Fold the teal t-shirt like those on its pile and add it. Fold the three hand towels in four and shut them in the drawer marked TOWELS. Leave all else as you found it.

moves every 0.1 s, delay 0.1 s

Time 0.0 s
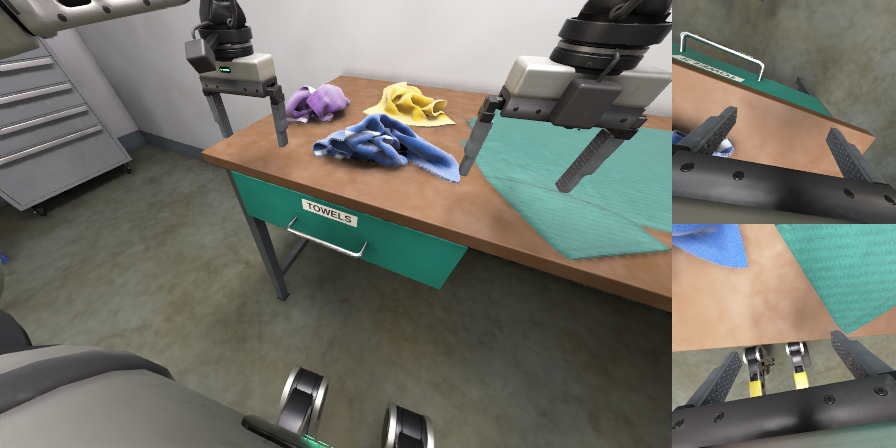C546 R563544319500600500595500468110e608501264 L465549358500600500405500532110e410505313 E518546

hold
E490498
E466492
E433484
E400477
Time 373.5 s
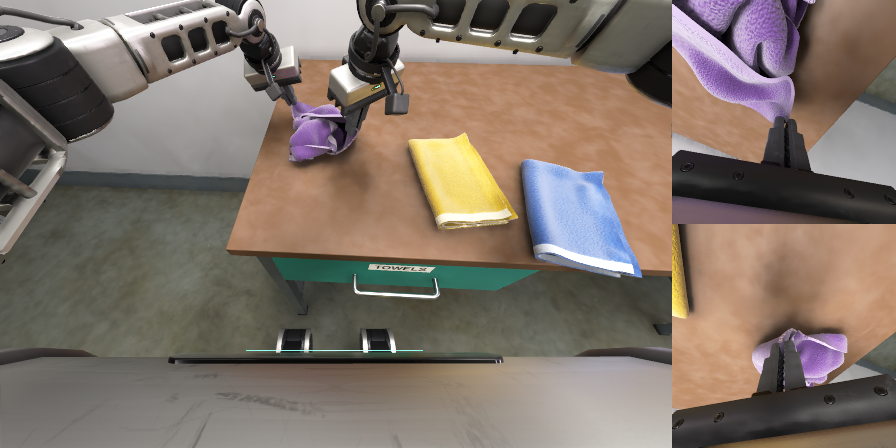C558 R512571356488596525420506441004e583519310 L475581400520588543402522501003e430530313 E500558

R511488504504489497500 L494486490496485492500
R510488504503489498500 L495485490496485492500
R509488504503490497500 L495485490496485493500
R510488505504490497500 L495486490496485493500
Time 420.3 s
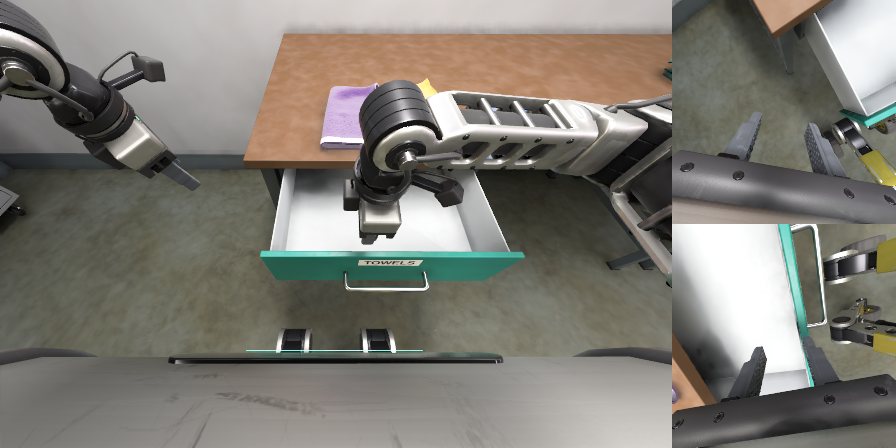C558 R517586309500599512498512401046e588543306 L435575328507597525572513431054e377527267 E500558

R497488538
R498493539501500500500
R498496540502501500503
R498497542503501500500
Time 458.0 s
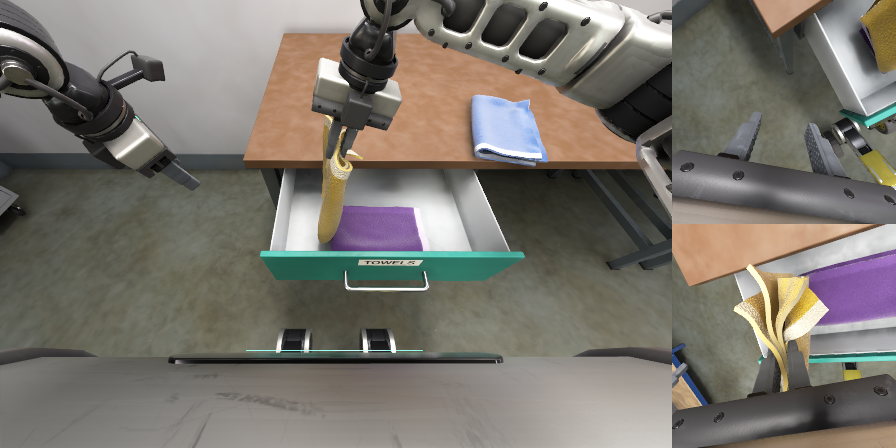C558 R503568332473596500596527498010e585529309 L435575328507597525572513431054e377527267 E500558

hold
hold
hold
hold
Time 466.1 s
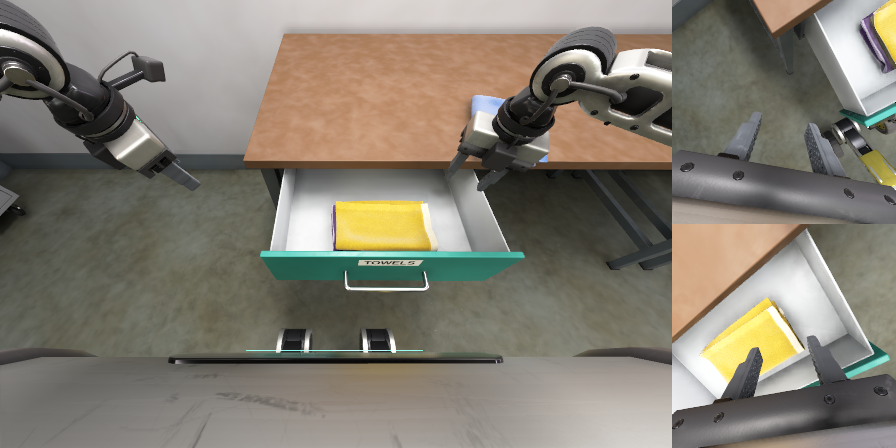C558 R569585333495599513591509459056e622534276 L435575328507597525572513431054e377527267 E500558

R517492508507517504500
R518493509507516504500
R520494510507516504500
R521494510506517504500
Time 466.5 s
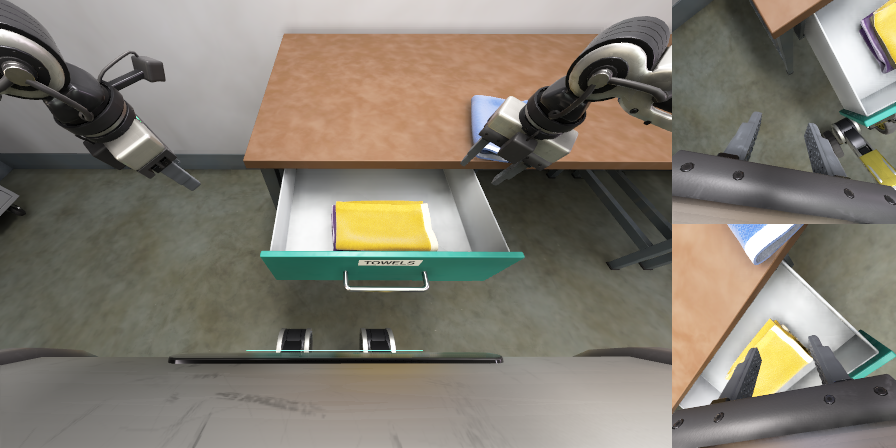C558 R577582337494597524577519440059e626533270 L435575328507597525572513431054e377527267 E500558

R521495510506517504500
R521495511507517504500
R521496512507517504500
R520497511506516504500
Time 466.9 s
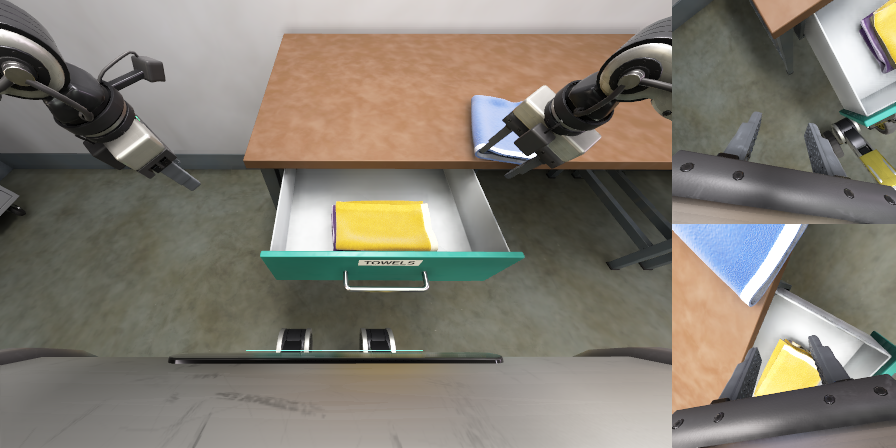C558 R586580341496594534558530425059e628532264 L435575328507597525572513431054e377527267 E500558

R519498511506516504500
R518498511507517504500
R518499511508516505500
R517501511509515506503
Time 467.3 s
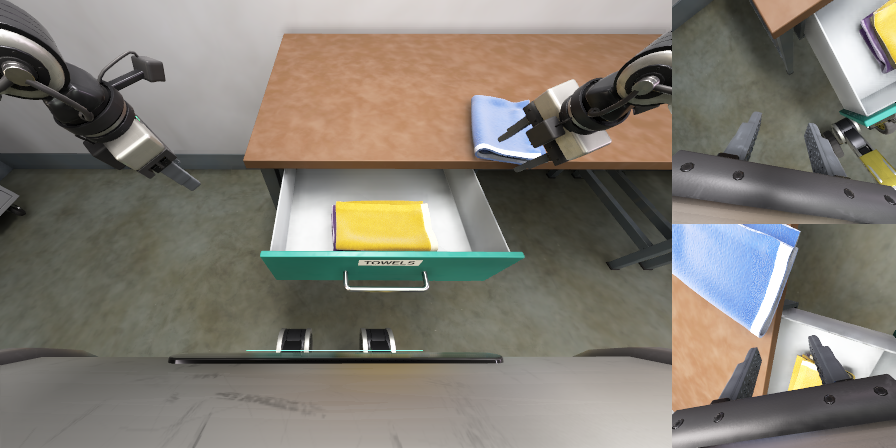C558 R594579346500590544536541416059e630531260 L435575328507597525572513431054e377527267 E500558

R516503512509515506500
R515505512509515505500
R515508512509515505500
R515510512509515506500
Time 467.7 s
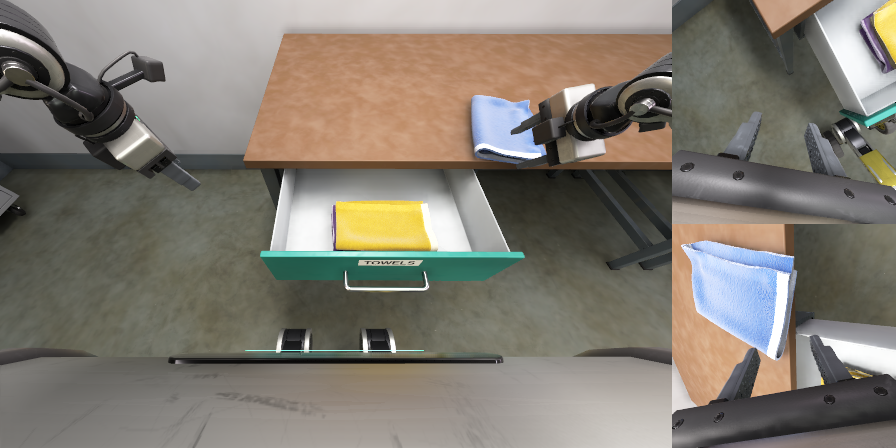C558 R601580351504583555514554417062e630531256 L435575328507597525572513431054e377527267 E500558

R513512513509515506500
R511514513508515505500
R508515513507513504500
R507516512506510503500
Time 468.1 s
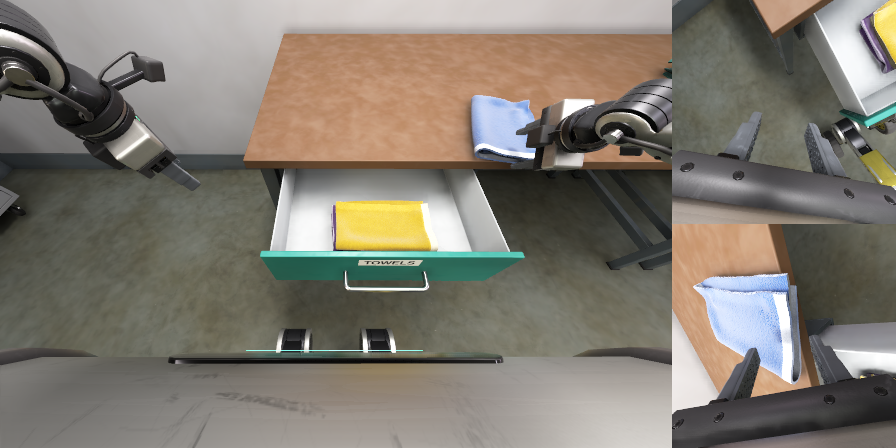C558 R606586357511577563491564424062e630533256 L435575328507597525572513431054e377527267 E500558

R504518510503505502500e498502508
R502518508e497504509
R501514505e498505505
R500513500e499504502
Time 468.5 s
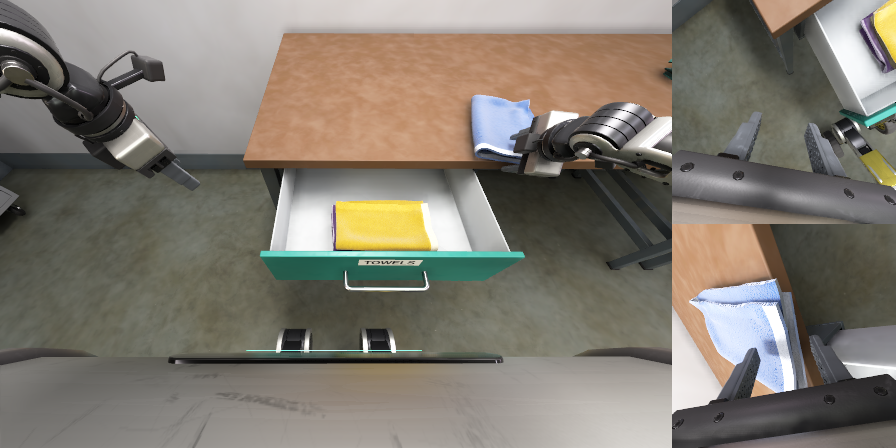C558 R607593361513574566485567427062e629535260 L435575328507597525572513431054e377527267 E500558

R500508500
R499506500
R499504496
R499502493
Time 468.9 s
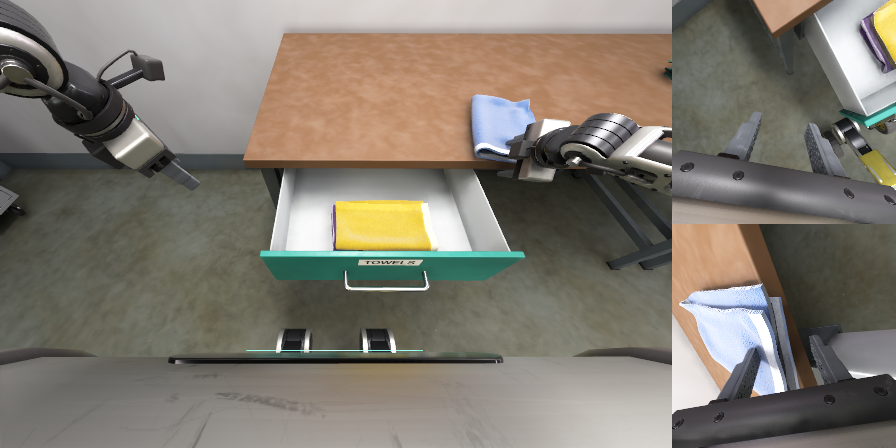C558 R608596361513574566485567427062e629536261 L435575328507597525572513431054e377527267 E500558

R499501491
R499501490
R499500490
R500500492
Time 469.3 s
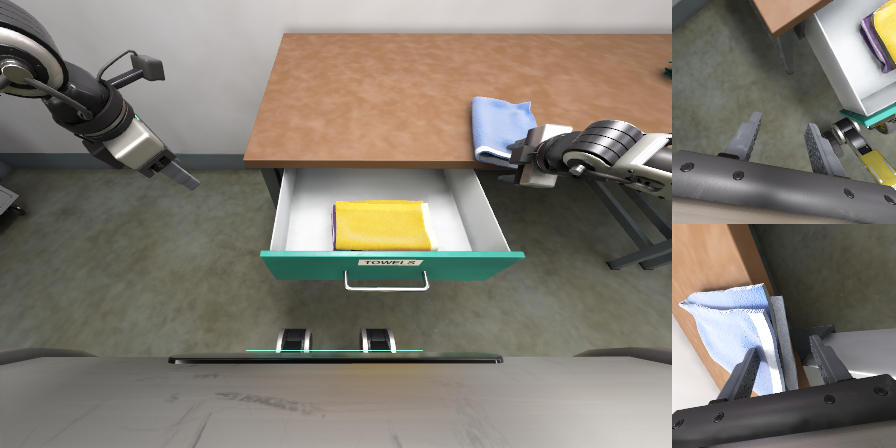C558 R607596357513574566485567427062e630536258 L435575328507597525572513431054e377527267 E500558

R500501496
R500501498
hold
hold
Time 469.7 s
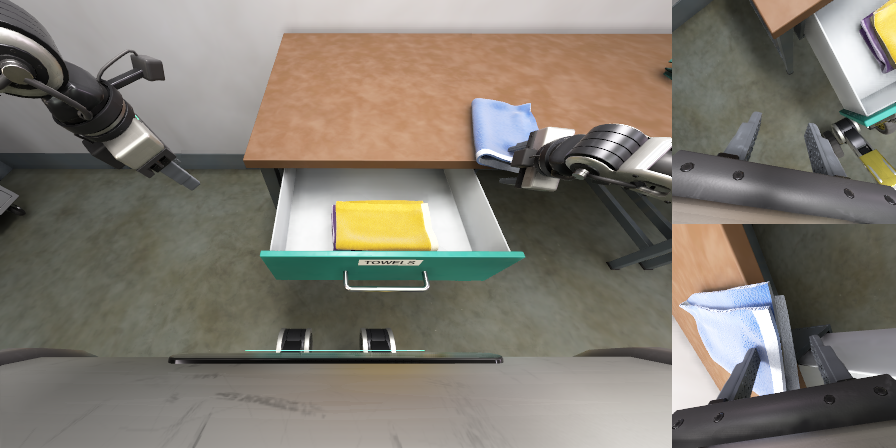C558 R607596355513574566485567427062e630535257 L435575328507597525572513431054e377527267 E500558

hold
R500499502500500500490
R500497504500500500482
R501496504
R501497504500500500490
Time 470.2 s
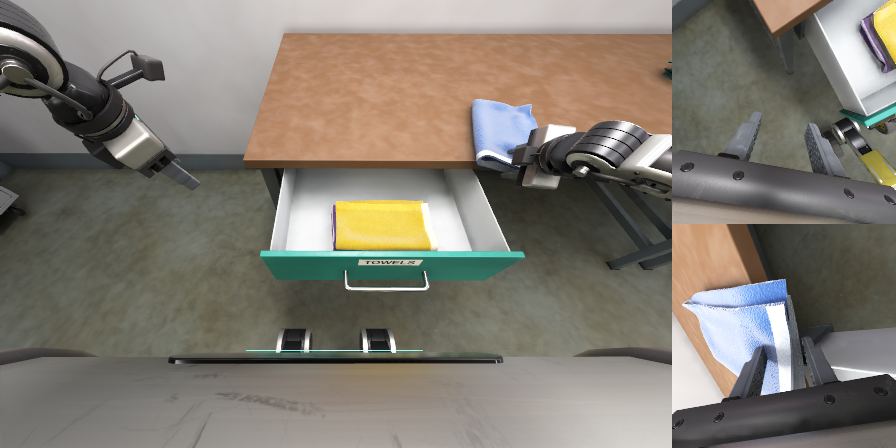C558 R607595356513574566485567427044e630535257 L435575328507597525572513431054e377527267 E500558

R501497505
R501497504499500500490
R501497505499500500490
R501498504500500500495
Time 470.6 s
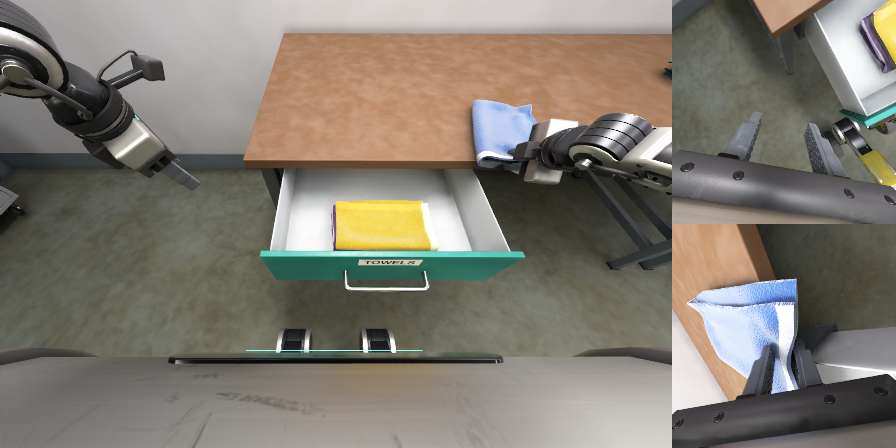C558 R607594358513574566485567427025e630535258 L435575328507597525572513431054e377527267 E500558

R500498504
R500498503500500500490
R501498504500500500490
R501499504500500500493
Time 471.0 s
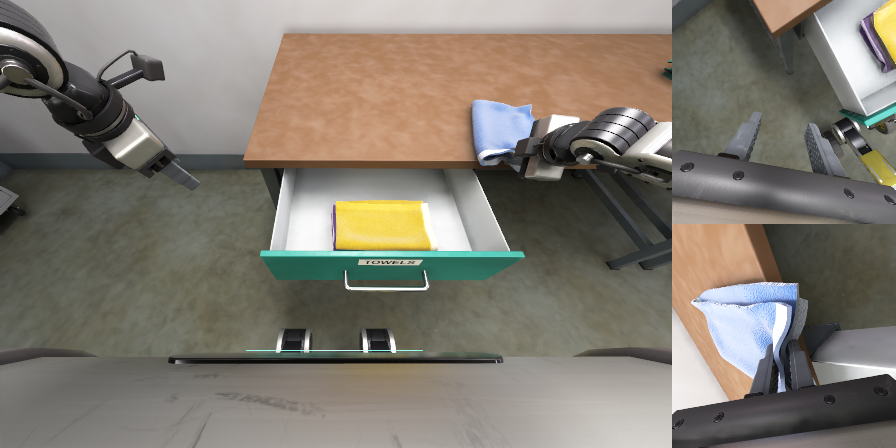C558 R608592359513574566485567427014e630535259 L435575328507597525572513431054e377527267 E500558

R501500503500500501493
R500501502500500500494
R500502501500500500495
R500502501500500500495
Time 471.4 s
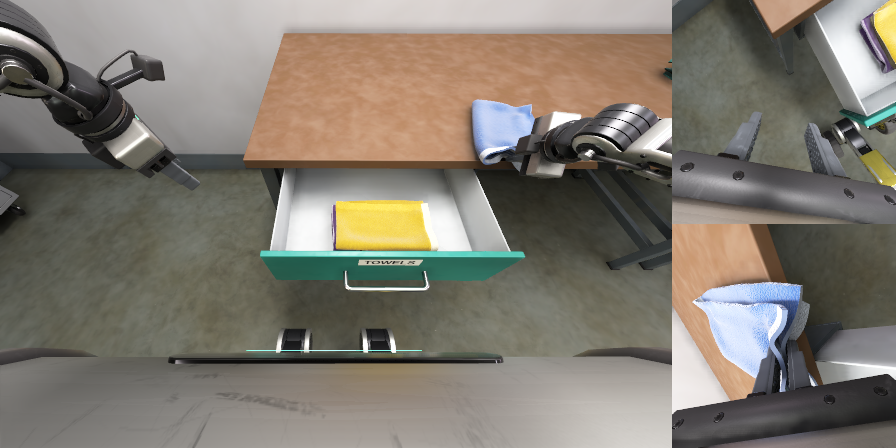C558 R608592359513574566485567427010e629535259 L435575328507597525572513431054e377527267 E500558

hold
hold
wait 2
R500493499499499504500
R501483499498497507500
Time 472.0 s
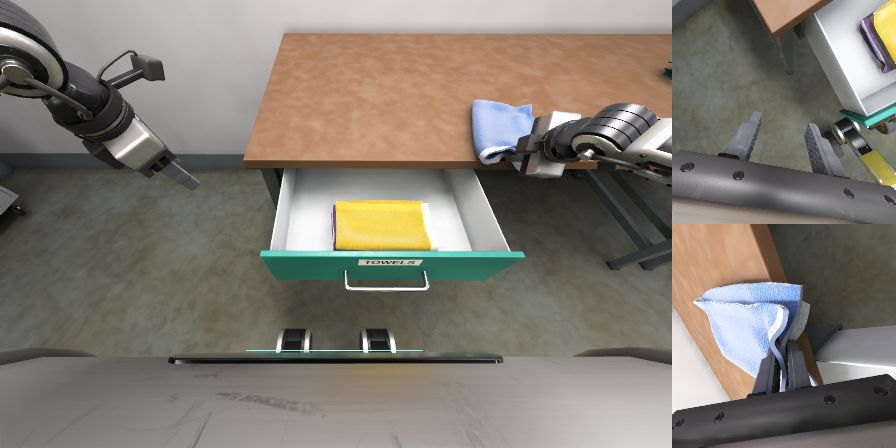C558 R608592360513574566485567428010e629535259 L435575328507597525572513431054e377527267 E500558

R501471499496497508500
R501462500495497508500
R500458502493498505500
R501459504492499502500
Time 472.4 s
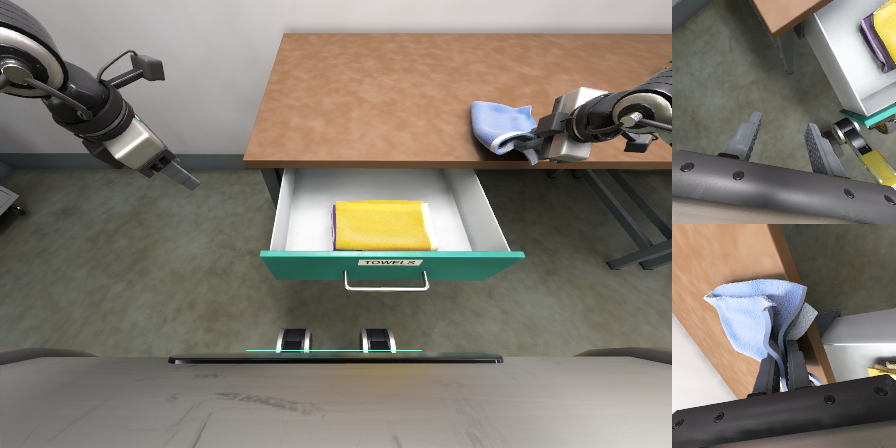C558 R608581359502578562481561423010e630532257 L435575328507597525572513431054e377527267 E500558

R500460505491499500500
R500459504491499499500
R498456501490497498500e492488524
R497454499490495497500e490484525 Le499498500
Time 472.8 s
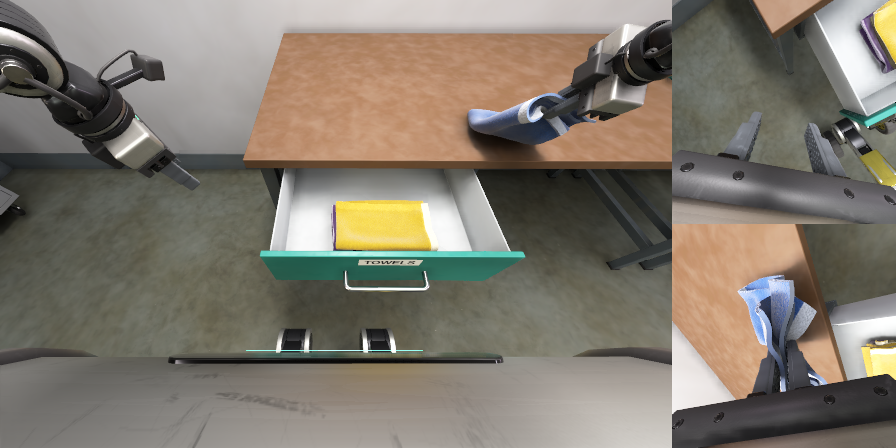C558 R608563361500585552482551416010e628529264 L435575328507597525572513431054e377527267 E500558

R494453498490493497500
R491455498489492497500
R489464498489492496500
R486475497490491496500
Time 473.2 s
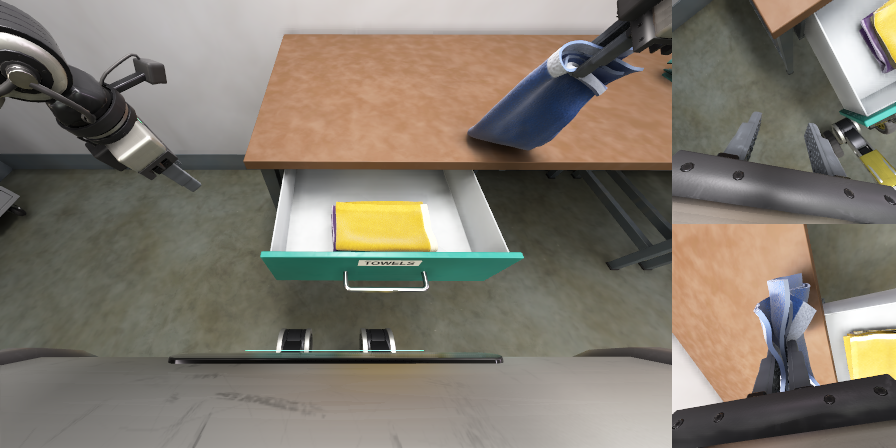C558 R606544360499592539492539408010e623523275 L435576328507597525572513431054e377527267 E500558

R482487495492488497500
R477494492494485498500
R471498489495483498500
R465499486495482498500
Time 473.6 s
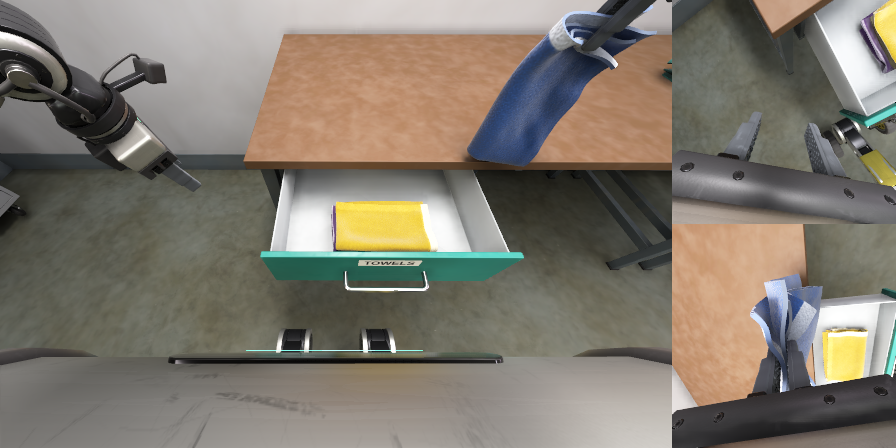C558 R598537358498596528509528404010e618519283 L435576328507597525572513431054e377527267 E500558

R460499482495482499500
R456499480495483499500e495493504
R455499480495483499500e493487505
R455498480495482499500e492483505
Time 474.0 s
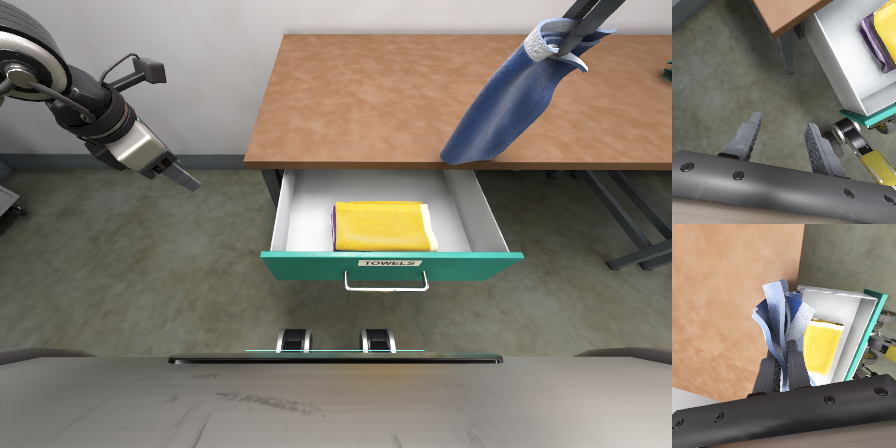C558 R581536351494598520534521408010e616517285 L435575328507597525572513431054e377527267 E500558

R456499482495482499500
R459500483496483499500e488488510
R461501486497482500500e488489509
R463501488499482501500
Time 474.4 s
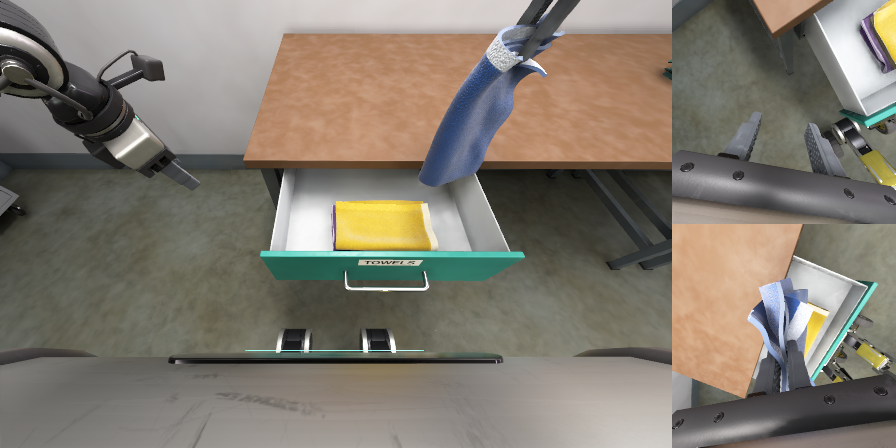C558 R563536344492599512556515418010e612511289 L435575328507597525572513431054e377527267 E500558

R463502490500482502500
R463504490500482502500
R463505490500482502500
R464507491500482502500
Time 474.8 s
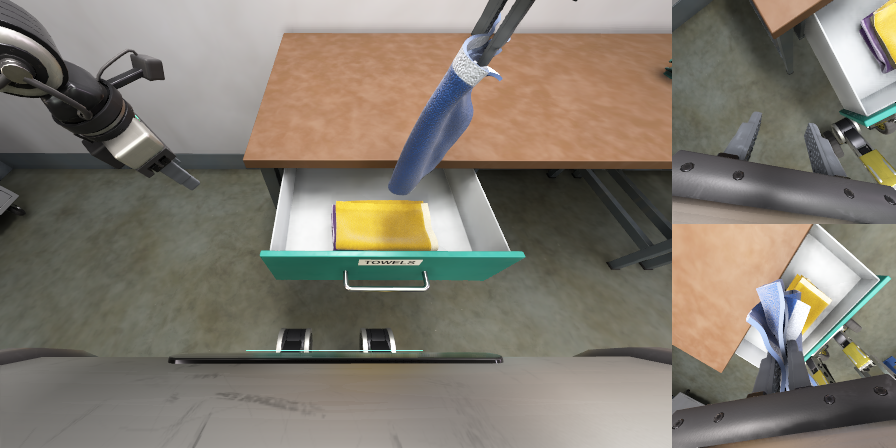C558 R547536339487599508575515435010e607509293 L435575328507597525572513431054e377527267 E500558

R465509491500482502500
R466510491501482502500
R467510492501482502500
R468511493500482502500e485504511
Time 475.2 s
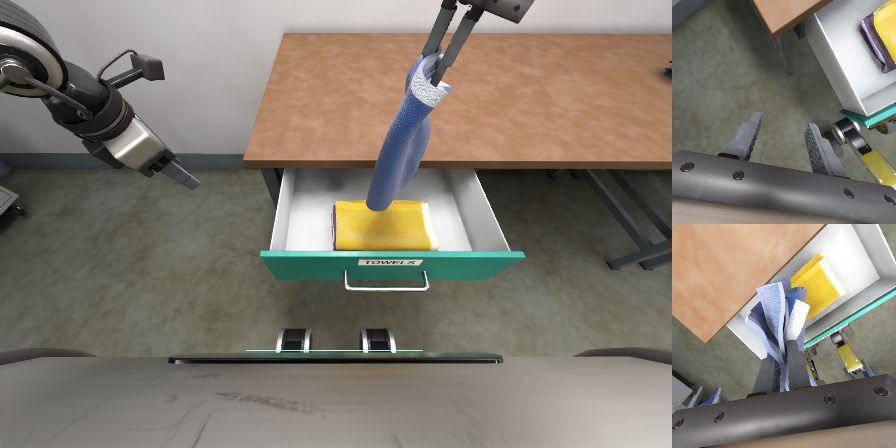C558 R532540335483598505588517457010e600511299 L435575328507597525572513431054e377527267 E500558

R470513494500483502500e485503510
R472515495501484503500
R474521496502486503500
R475527496502488504500
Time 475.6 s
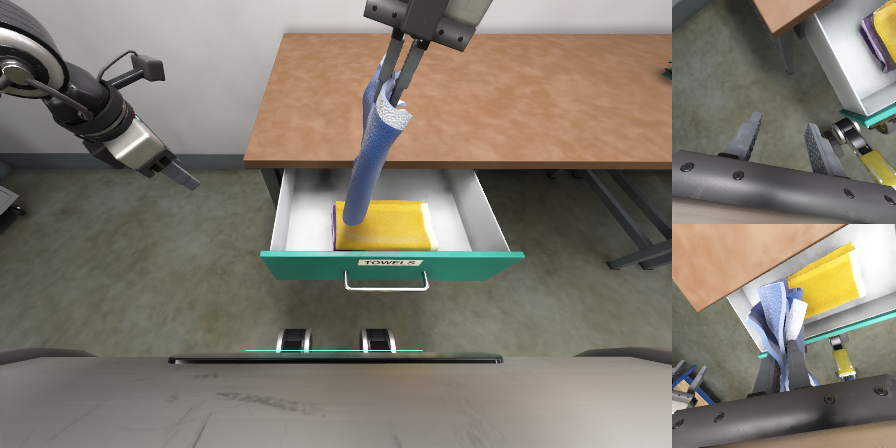C558 R519546333479598501596520479010e593513304 L435575328507597525572513431054e377527267 E500558

R478530497502490504500
R483529498502492504500
R487525498502494503500
R491519499502495502500
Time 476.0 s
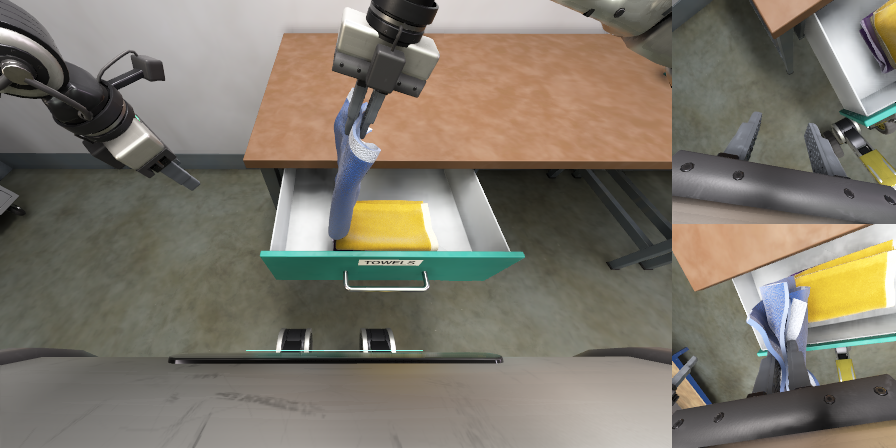C558 R510558332474597500596526494010e590520307 L435575328507597525572513431054e377527267 E500558

R495510500
hold
hold
hold
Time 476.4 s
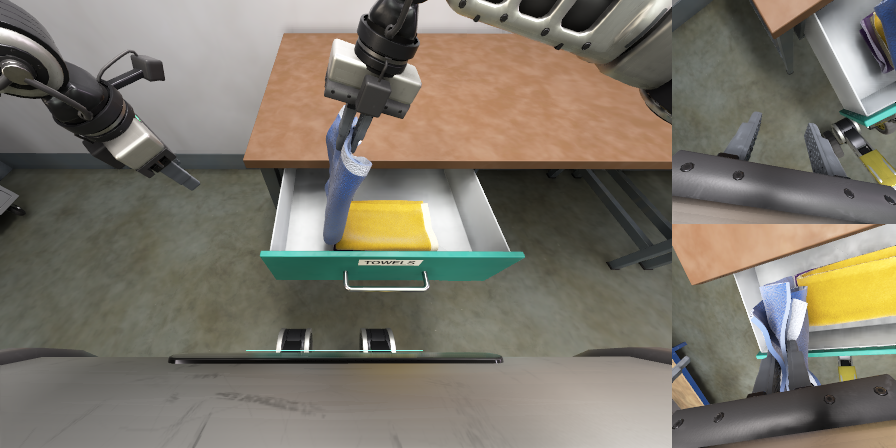C558 R507563331473596500596527498010e589523307 L435575328507597525572513431054e377527267 E500558

hold
hold
hold
hold
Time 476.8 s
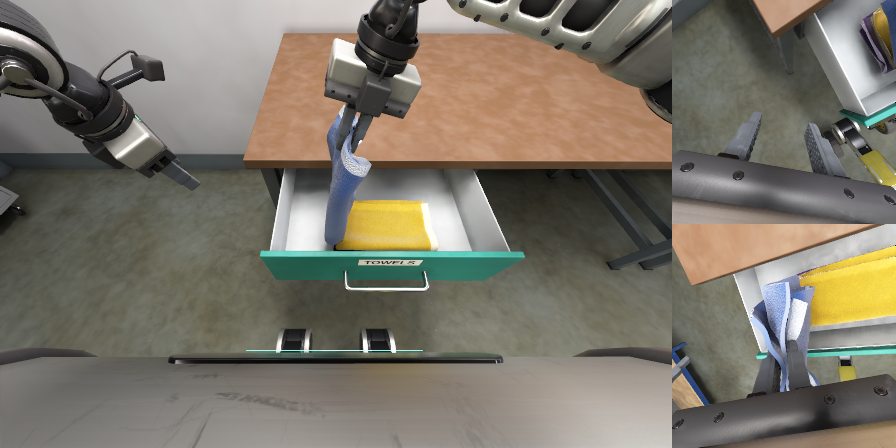C558 R507563331473596500596527498010e589523307 L435575328507597525572513431054e377527267 E500558

hold
hold
hold
hold
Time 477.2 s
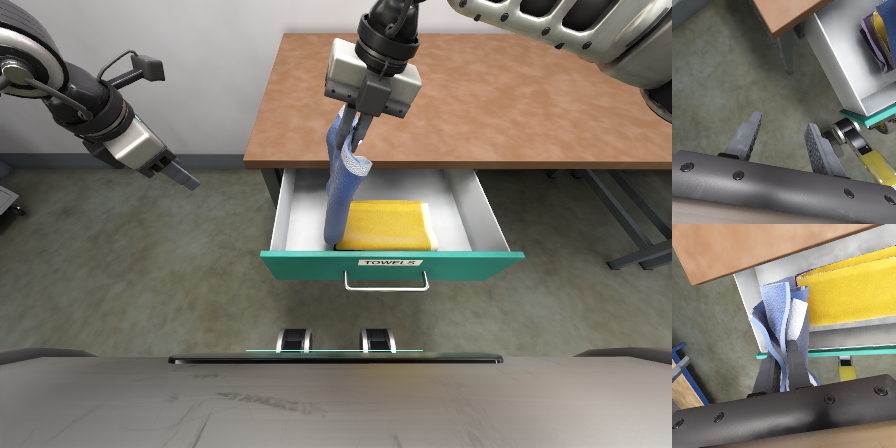C558 R507563331473596500596527498010e589523307 L435575328507597525572513431054e377527267 E500558

hold
hold
hold
hold
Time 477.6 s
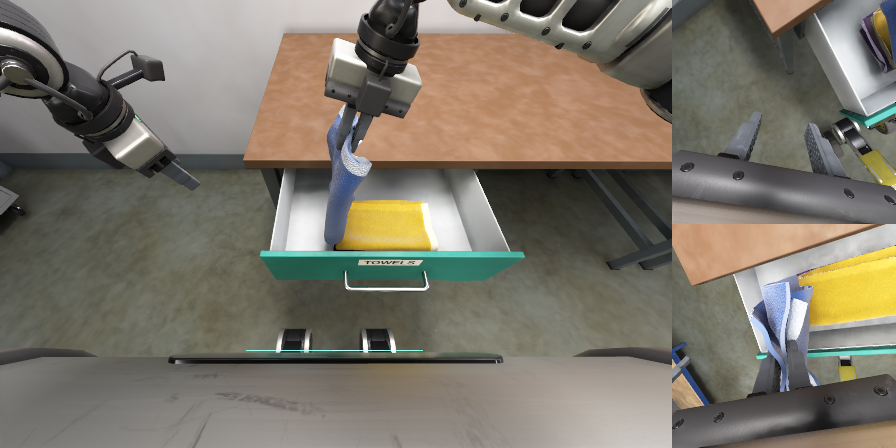C558 R507563331473596500596527498010e589523307 L435575328507597525572513431054e377527267 E500558

hold
hold
hold
hold
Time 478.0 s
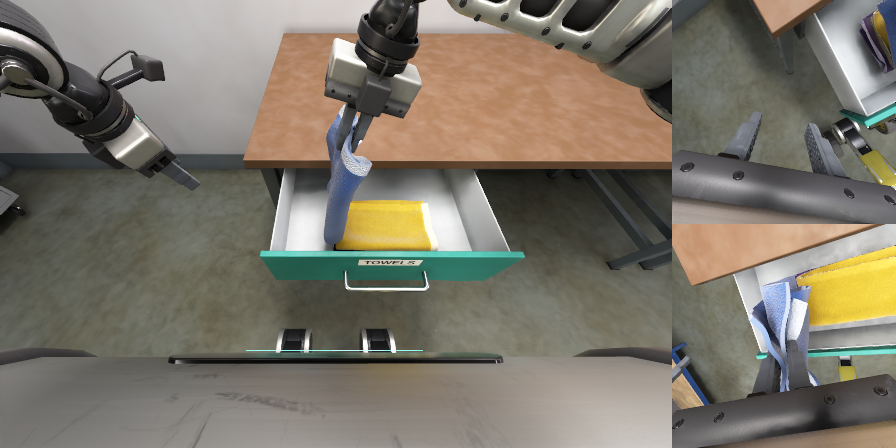C558 R507563331473596500596527498010e589523307 L435575328507597525572513431054e377527267 E500558

hold
hold
hold
hold
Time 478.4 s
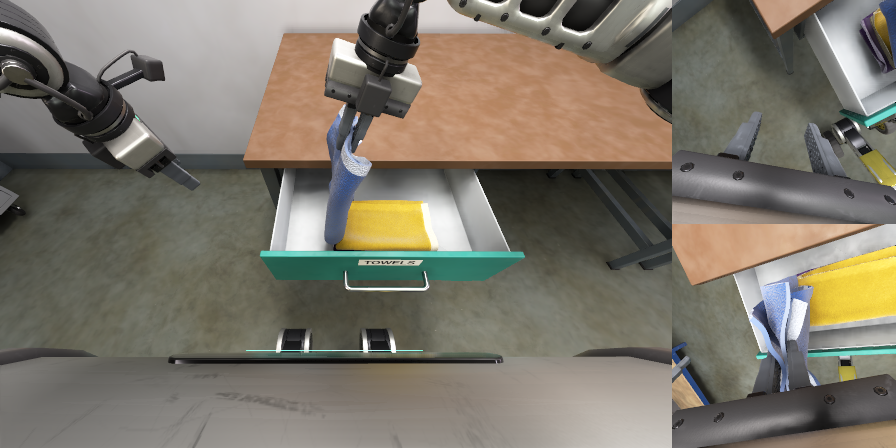C558 R507563331473596500596527498010e589523307 L435575328507597525572513431054e377527267 E500558

hold
hold
hold
hold
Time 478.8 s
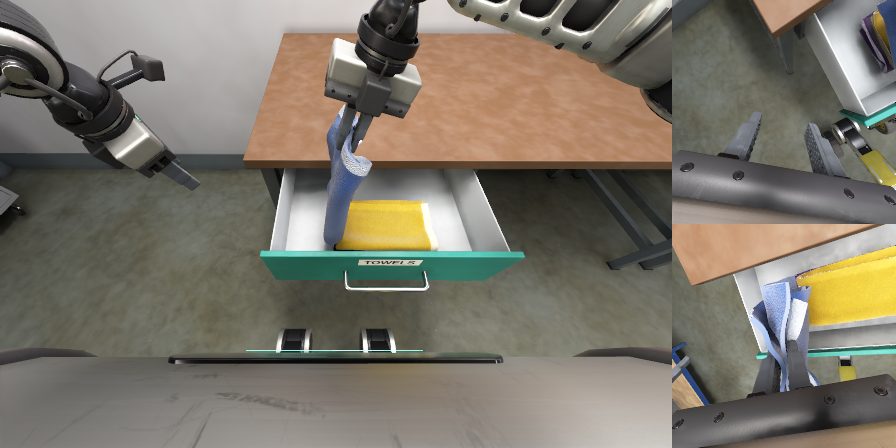C558 R507563331473596500596527498010e589523307 L435575328507597525572513431054e377527267 E500558

hold
hold
R498502500501498502500
R498505501501498503500
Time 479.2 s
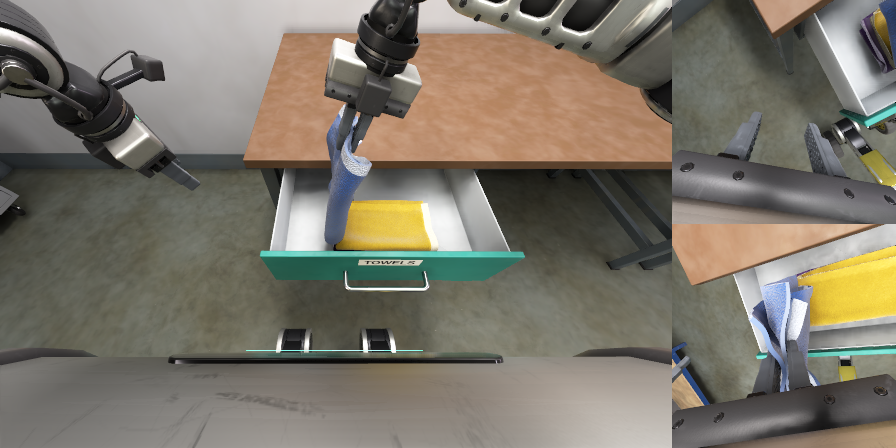C558 R507563331473596500596527498010e589523307 L435575328507597525572513431054e377527267 E500558

R512515501500499505500
R527526500500500506500
R537534500500500507500
R539538500500499507500
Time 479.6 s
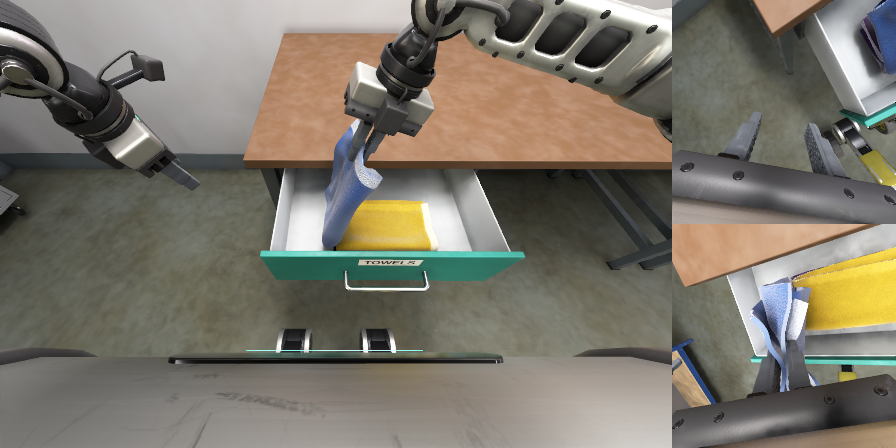C558 R514571331466594501594534499010e596528304 L435575328507597525572513431054e377527267 E500558

R540539500500499506500
R540538499500500504500
R539536500
R536535500
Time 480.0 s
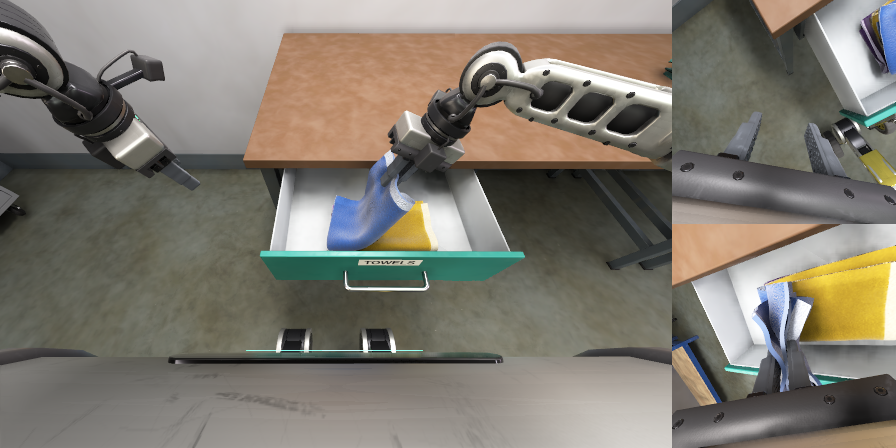C558 R531587331459591500591541499010e611537291 L435575328507597525572513431054e377527267 E500558

R533533500e515505480
R530531500
R527531500500500499500
R524532500
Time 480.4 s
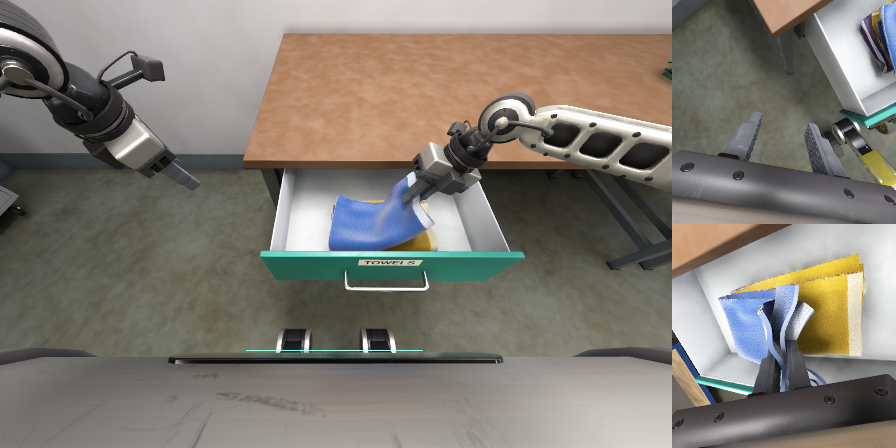C558 R545601331459591500591541499010e618541282 L435575328507597525572513431054e377527267 E500558

R521531500500500498500
R518529500501500498500
R513525500
R509519500500500499500
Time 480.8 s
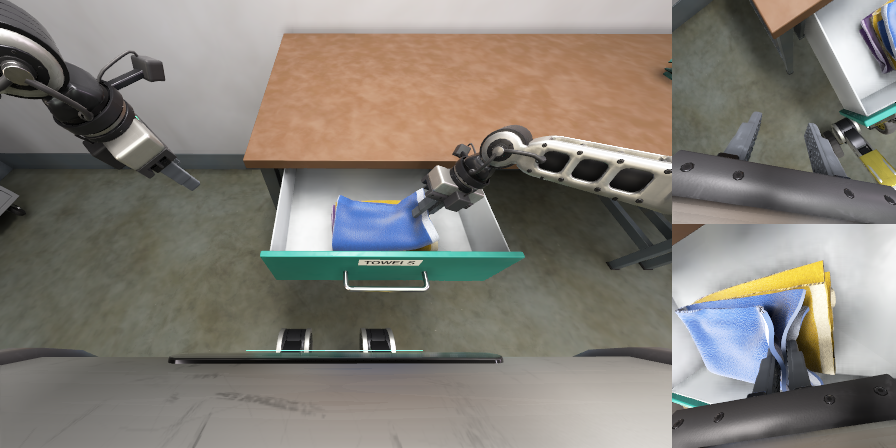C558 R553614331462592501592538500010e619544278 L435575328507597525572513431054e377527267 E500558

R505511500
hold
hold
hold
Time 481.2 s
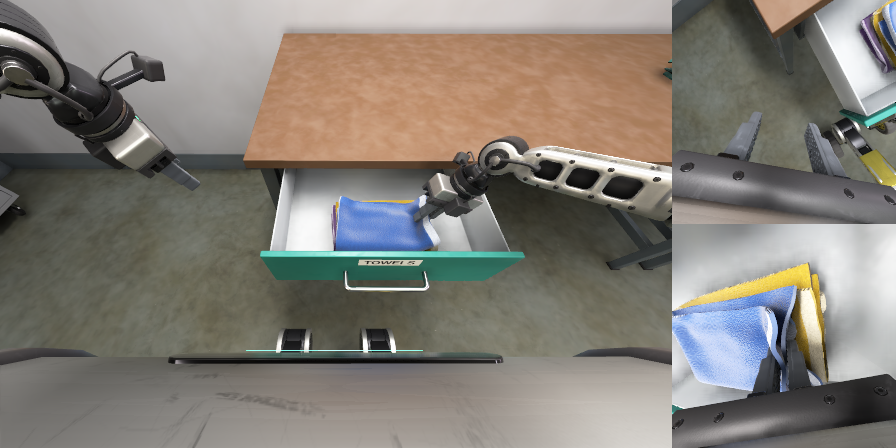C558 R555618331462593500593538499010e619546278 L435575328507597525572513431054e377527267 E500558

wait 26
R504500500500500500516
R508500500500500499531
R511499500500501497500
R510497501500500495513
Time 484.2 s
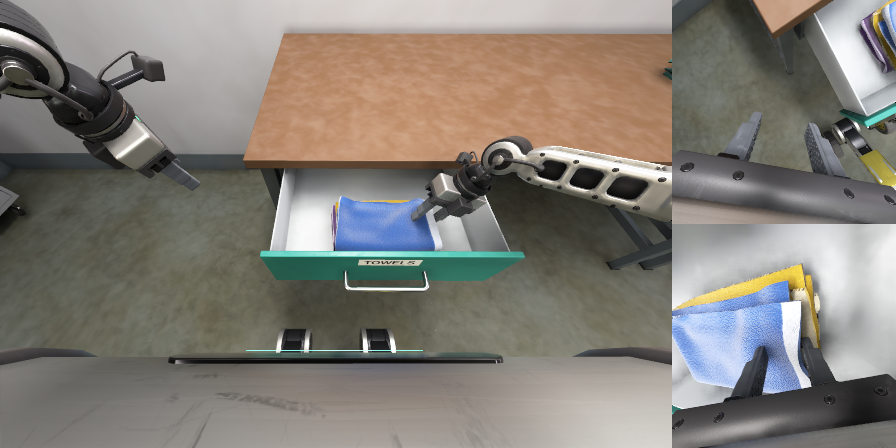C558 R557618331463593500593537499041e620545277 L435575328507597525572513431054e377527267 E500558

R510496501500500493500
R509496500500500492500
R505497500
hold
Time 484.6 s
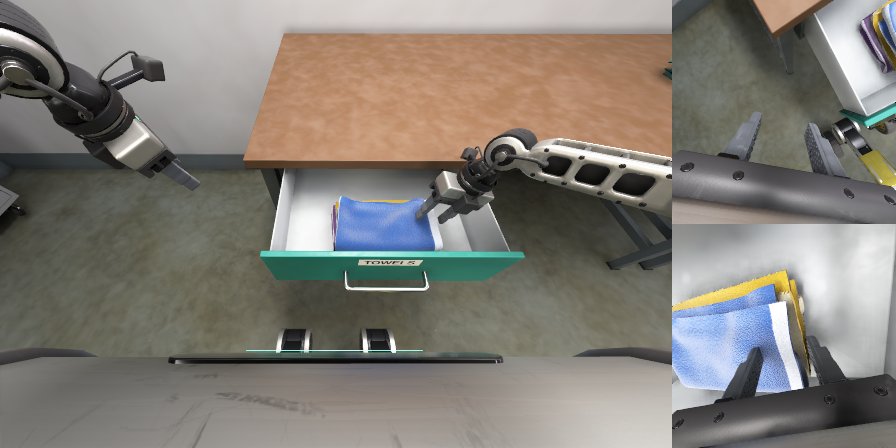C558 R561617331472596500596528499054e620544277 L435575328507597525572513431054e377527267 E500558

hold
R500500500
R501498500
R504489500500500502500
R508479500500500505500
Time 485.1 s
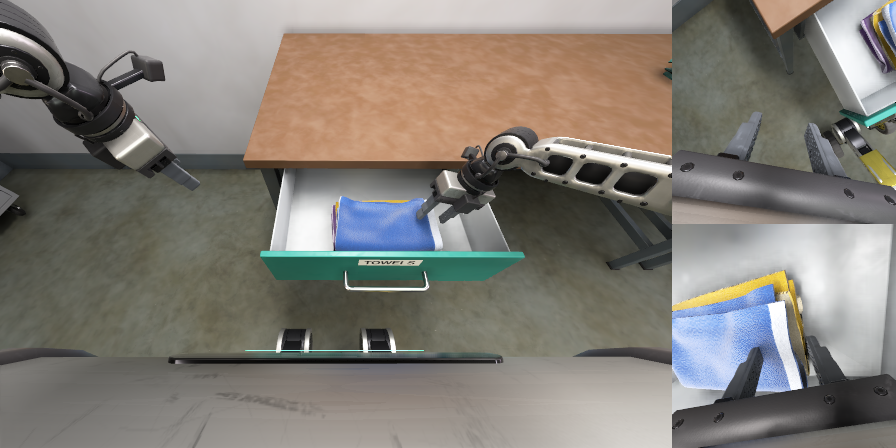C558 R561616331472596500596528499054e620543277 L435575328507597525572513431054e377527267 E500558

R514472500500500508500
R520470500500501510500
R527473501499502511500
R532478502498503511500
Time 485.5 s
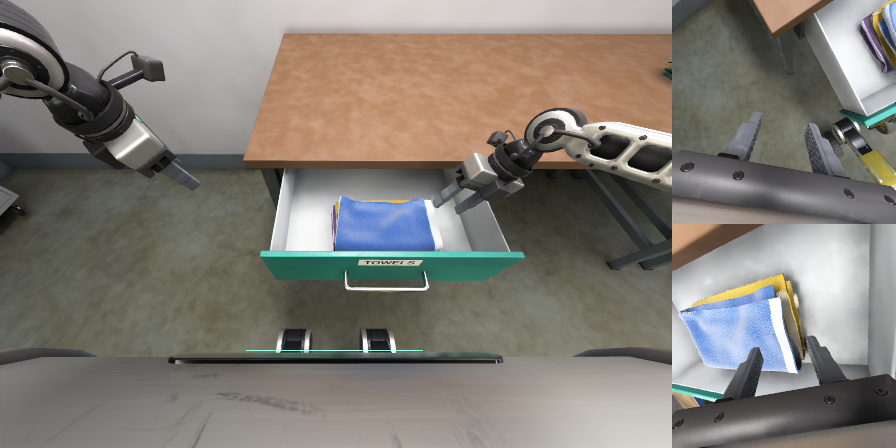C558 R568604331461592501592539498054e625539271 L435575328507597525572513431054e377527267 E500558

R533485503498503511500
R532489503498502510500
R527494503499502508500
R521497502499502505500
